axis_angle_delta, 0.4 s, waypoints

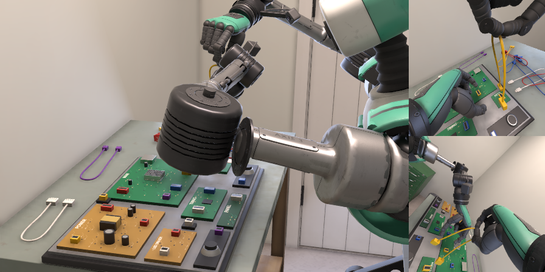R 468 -178 248, 24 42 -88, 15 87 46, 0, tips 18 41 107, 20 54 108, 6 45 63, -10 43 56, -22 42 50. L 477 -122 115, -5 -37 -93, -99 15 -1, 32, tips 15 -14 124, 15 -79 126, 6 -44 74, -10 -40 66, -21 -40 59. Base. Camera 177 1005 514, 25 -91 -32, -97 -26 0

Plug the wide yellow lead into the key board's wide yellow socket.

right position: 0.0 0.0 0.1; rotation: -0.86 -0.26 -0.43 0.1; thumb: 0.1 0.8 -0.5; index: 0.1 -0.7 -0.4; middle: 0.0 0.0 0.0; ring: 0.0 0.0 0.0; little: 0.1 -0.1 0.1
left position: 0.0 0.0 0.0; gripper: 3.2; thumb: 0.0 0.0 0.0; index: 0.0 0.0 0.0; middle: 0.0 0.0 0.0; ring: 0.0 0.0 -0.1; little: 0.0 0.0 0.0
base: 0.0 0.0 0.0
